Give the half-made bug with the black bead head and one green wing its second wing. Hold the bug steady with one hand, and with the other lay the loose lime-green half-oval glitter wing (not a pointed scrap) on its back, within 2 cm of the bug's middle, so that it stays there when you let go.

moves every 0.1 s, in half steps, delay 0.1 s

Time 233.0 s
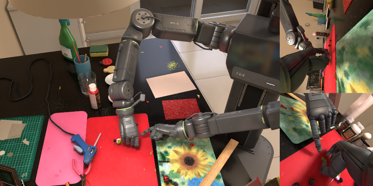C544 R490700397500600500527500404008t515524590i515555592m505536562r492534555l482533550e500624484 L507694390441573465571525434000t528435579i524408602m505466554r492468549l481469546e611629373

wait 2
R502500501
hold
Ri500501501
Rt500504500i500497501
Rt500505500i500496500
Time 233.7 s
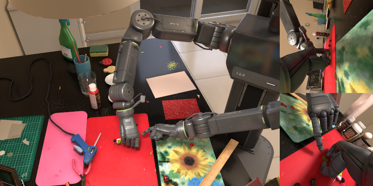C544 R490701397500600500527500404008t515524590i515554591m505536562r492534555l482533550e500625483 L507694390441573465571525434000t528435579i524408602m505466554r492468549l481469546e611629373

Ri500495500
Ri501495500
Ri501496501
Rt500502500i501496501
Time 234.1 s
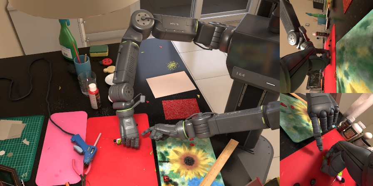C544 R490701397500600500527500404001t515529590i516549591m505536562r492534555l482533550e500625483 L507694390441573465571525434000t528435579i524408602m505466554r492468549l481469546e611629373

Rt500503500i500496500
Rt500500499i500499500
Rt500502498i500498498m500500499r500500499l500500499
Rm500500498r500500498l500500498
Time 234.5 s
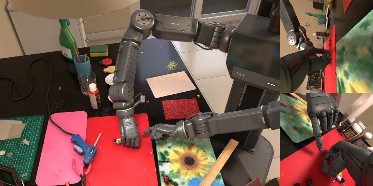C544 R490701397500600500527500404000t515529591i516547592m505536562r492533555l482533550e500625483 L507694390441573465571525434000t528435579i524408602m505466554r492468549l481469546e611629373

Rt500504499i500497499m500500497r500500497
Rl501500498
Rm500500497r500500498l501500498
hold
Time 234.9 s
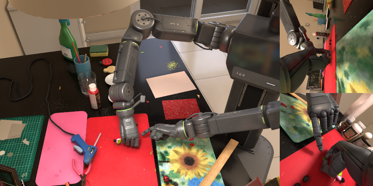C544 R490701397500600500527500404000t514529591i515547591m505536559r492533553l482533548e500625483 L507694390441573465571525434000t528435579i524408602m505466554r492468549l481469546e611629373

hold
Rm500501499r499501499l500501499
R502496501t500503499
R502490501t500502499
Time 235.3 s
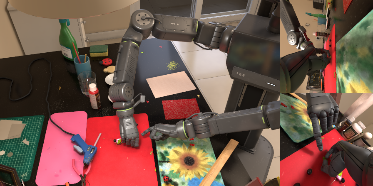C544 R490701397500600500527500404000t514529591i515547592m505537557r492534551l482534546e500625483 L507694390441573465571525434000t528435579i524408602m505466554r492468549l481469546e611629373

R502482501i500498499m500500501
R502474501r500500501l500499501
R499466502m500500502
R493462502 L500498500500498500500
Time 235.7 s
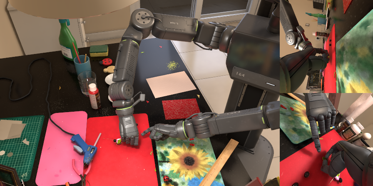C544 R490699397500600500527500404000t514529591i515547592m505537557r491534551l482534547e500624484 L507694390441573465571525434000t528435579i524408602m505466554r492468549l481469546e611629373

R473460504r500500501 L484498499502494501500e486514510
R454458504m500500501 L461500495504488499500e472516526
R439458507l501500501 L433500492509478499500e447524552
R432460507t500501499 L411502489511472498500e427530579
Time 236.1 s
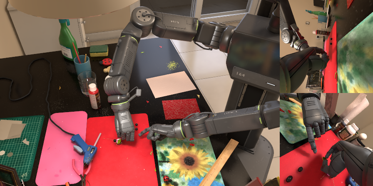C544 R485692397500600500527500404000t514529591i515547592m505537559r491534552l482533547e500623485 L504694389443574464573526437000t528435579i524408602m505466554r492468549l481469546e610630374

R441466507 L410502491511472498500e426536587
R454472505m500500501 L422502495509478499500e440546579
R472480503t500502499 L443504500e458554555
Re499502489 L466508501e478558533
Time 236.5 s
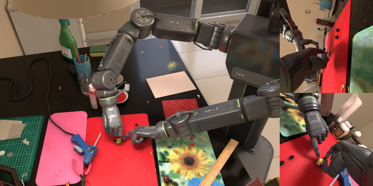C544 R475687399500600500527500404000t514529590i515547592m505537559r491534552l482533548e500624484 L490696388450577460582527449000t528435579i524408602m505466554r492468549l481469546e599635386

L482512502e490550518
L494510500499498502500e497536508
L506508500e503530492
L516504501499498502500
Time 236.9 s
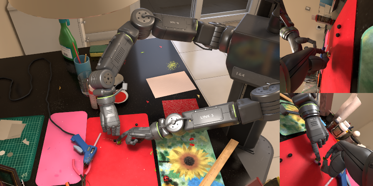C544 R474687399500600500527500404000t514529590i515547592m505537560r491534552l482533548e500624483 L487697388450577460583528451000t528435579i524408602m505466554r492468549l481469546e597642390

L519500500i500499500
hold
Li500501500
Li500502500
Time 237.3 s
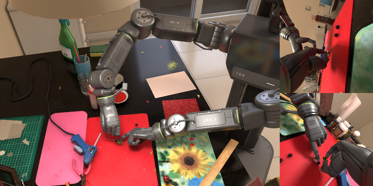C544 R474687399500600500527500404000t514529590i515547592m505537560r491534552l482533548e500624483 L488698387450577460583528452000t528435579i524406602m505466554r492468549l481469546e599645387

L506498502
L506498502
hold
hold
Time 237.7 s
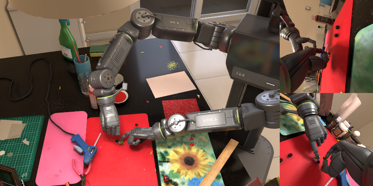C544 R474687399500600500527500404000t514529590i515547592m505537560r491534552l482533548e500624483 L488698388450577460583528452000t528435579i524408602m505466554r492468549l481469546e600645386

hold
hold
L506500502
hold
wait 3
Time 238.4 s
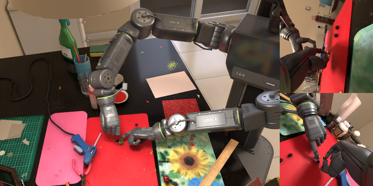C544 R474687399500600500527500404000t514529590i515547592m505537560r491534552l482533548e500624483 L489698388450577460583528452000t528435579i524408602m505466554r492468549l481469546e600645386

hold
L509498503500498500500
L516498503e513512486
L527500503e524524472
L535500501500498500500e531532464
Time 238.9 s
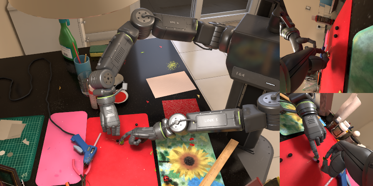C544 R474687399500600500527500404000t514529590i515547592m505537560r491534552l482533548e500624483 L490698388451577459583528452000t528435579i524407602m505466554r492468549l481469546e600646385

L542500501500496500500e536538462
L544498502500496500500e540540463
L544498502500496500500i501501501e541542467
L544498500500496500500e539544471
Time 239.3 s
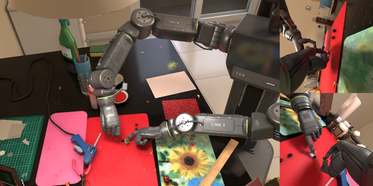C544 R474687399500600500527500404000t514529590i515547592m505537560r491534552l482533548e500624483 L496698388451577459584528454000t528435579i524407601m505466554r492468549l481469546e606651379

L544498500500494500500i501502501e540544476
L544498500e535536478
L540496501
L534494501500498500500i500501500
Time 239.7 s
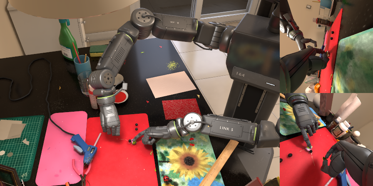C544 R474687399500600500527500404000t514529590i515547592m505537560r491534552l482533548e500624483 L502698388452577457585528456000t528435579i524407602m505466554r492468549l481469546e613658374

L523488501
L514482503497502501500i500501500
L504472506493512502500i499500500
L500466506489524501500i500499500
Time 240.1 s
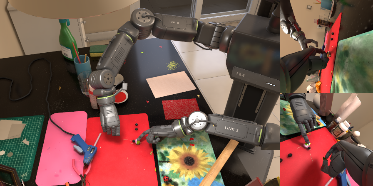C544 R474687399500600500527500404000t514529590i515547592m505537560r491534552l482533548e500624483 L506696388452577457585528456000t528435579i524409602m505466554r492468549l481469546e616659371

L497462508487534502500
L495460509485542501500
L494460511484544503500
L494462511484544503500
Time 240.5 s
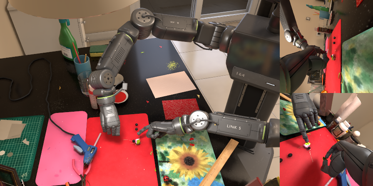C544 R474687399500600500527500404000t514529590i515547592m505537560r491534552l482533548e500624483 L505690390444573461575525439000t528435579i524407602m505466554r492468549l481469546e616651369

L497468509486538504500
L499472504490528503500
L500480500493516502500
hold
